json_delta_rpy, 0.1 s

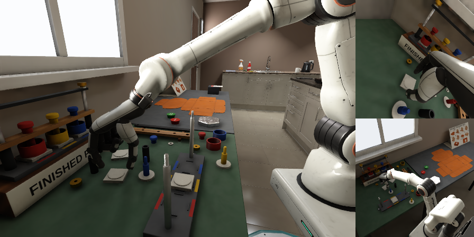R 712 24 48, 1 3 -100, 100 1 1, 41, tips 21 23 176, 21 109 178, 9 62 105, -14 57 94, -30 55 84. Base. Camera 509 453 337, 4 -94 -33, -100 -4 0

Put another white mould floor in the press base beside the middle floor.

{"arm": {"position": {"x": 0.5, "y": 0.1, "z": -1.2}}}
